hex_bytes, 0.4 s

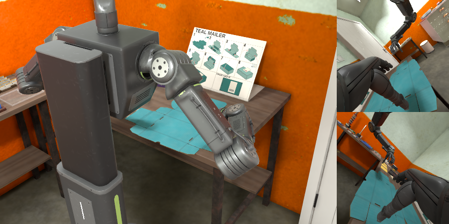R 92 759 1166, -34 87 35, -60 -49 63, 81, tips 13 -10 103, 18 89 104, 3 90 105, -11 90 102, -24 88 86. L -172 760 1351, 45 87 -22, -78 50 37, 81, tips 13 10 103, 18 -89 104, 3 -90 105, -11 -90 102, -24 -88 86. Base. Camera 879, -2 51 86, 100 3 0

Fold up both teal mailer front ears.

8108068087FB8057F6000800800800800800800800800800800800800800800800800800800800800800000800800800800800800800800800800800800800800800800800800
